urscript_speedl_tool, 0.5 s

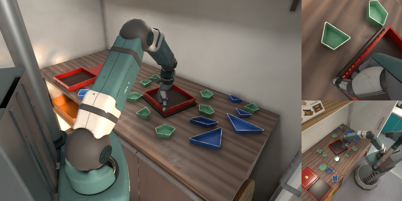R 97 590 815, 35 80 -49, -46 60 65, 0, tips 45 41 121, 21 53 124, 5 41 64. Base. Camera 640, 1 56 83, 100 -1 0

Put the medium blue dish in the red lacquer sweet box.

speedl(in_tool([0.063, 0.102, -0.172, -0.04, -0.70, -0.79]), a=5)
rq_move(255)
set_thumb([0.000, 0.000, 0.000])
set_index([0.000, 0.000, 0.000])
set_middle([0.000, 0.000, 0.000])
set_base([0.000, 0.000, 0.000])
